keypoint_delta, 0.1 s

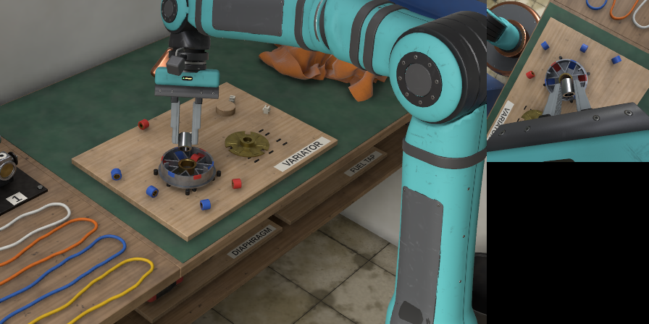R -45 812 1197, 1 91 -42, -100 0 -2, 23. Camera 893, 4 58 81, 100 -7 0

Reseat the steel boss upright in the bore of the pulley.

R489486485476520570522520571
